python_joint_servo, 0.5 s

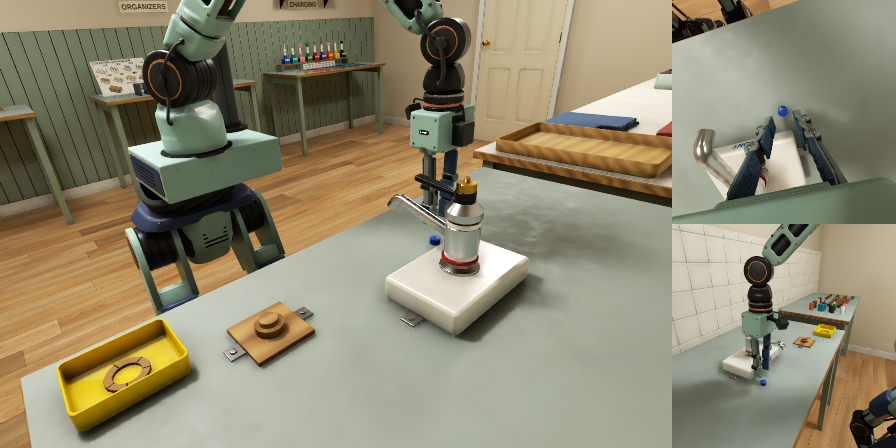R joints -33 37 -6 99 6 43 25, 479 248 70, 1 1 -100, 0 100 1, 34. Torso joints 385. Base. Camera 862 -307 374, -70 57 -44, 65 75 -6
arm.servo_j([-0.582, 0.643, -0.106, 1.735, 0.099, 0.757, 0.431])
arm.gripper.move(0.034)
torso.move(0.385)
base.move(0.000, 0.000, 0.000)

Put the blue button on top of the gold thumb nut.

arm.servo_j([-0.576, 0.689, -0.100, 1.747, 0.105, 0.699, 0.427])
